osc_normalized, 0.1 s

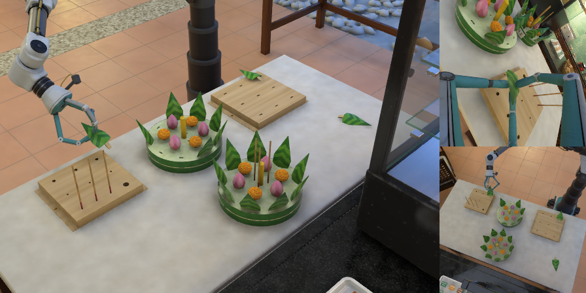R 387 -713 97, 77 29 -56, 52 -79 32, 12, tips 0 -12 166, 11 7 167, -11 6 166. Base. Camera 1557 -1275 1056, -59 51 -62, 66 75 -1

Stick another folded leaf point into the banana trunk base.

[0.029, 0.038, 0.017, -0.020, 0.002, 0.111, 1.00, 0.000, 0.000, 0.000, 0.000, 0.000, 0.000, 0.000, 0.000, 0.000, 0.000, 0.000, 0.000]
